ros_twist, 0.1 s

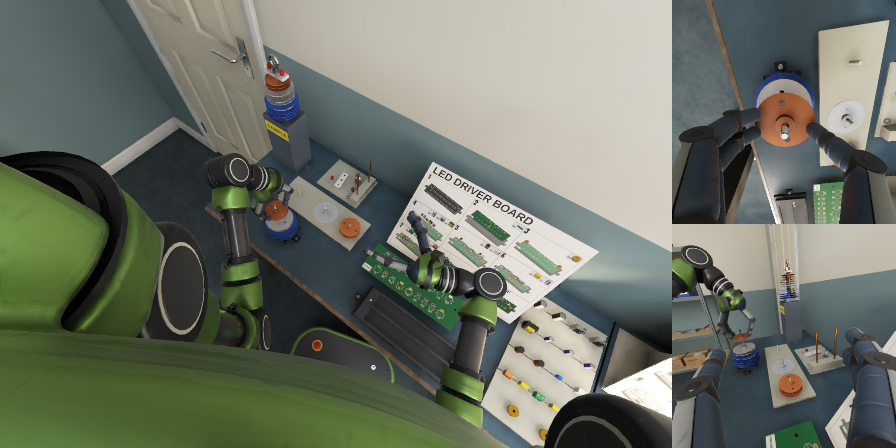R 418 -12 221, 53 85 0, 85 -53 0, 126, tips 0 -75 146, 12 74 147, -12 74 147. L 426 327 146, 0 0 -100, 85 -53 0, 49, tips 0 33 145, 12 -33 146, -12 -33 146. Camera 92 22 848, 43 15 -89, 33 -94 0

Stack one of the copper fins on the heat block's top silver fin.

right_twist: {linear: {x: 0.000, y: 0.000, z: 0.000}, angular: {x: 0.00, y: 0.00, z: 0.00}}
right_gripper: {position: 0.126}
right_thumb: {thumb_x: 0.000, thumb_y: 0.000, thumb_z: 0.000}
right_index: {index_x: 0.000, index_y: 0.000, index_z: 0.000}
right_middle: {middle_x: 0.000, middle_y: 0.000, middle_z: 0.000}
left_twist: {linear: {x: 0.001, y: 0.001, z: -0.080}, angular: {x: 0.00, y: 0.00, z: 0.00}}
left_gripper: {position: 0.035}
left_thumb: {thumb_x: 0.000, thumb_y: 0.000, thumb_z: 0.000}
left_index: {index_x: 0.000, index_y: 0.000, index_z: 0.000}
left_middle: {middle_x: 0.000, middle_y: 0.000, middle_z: 0.000}
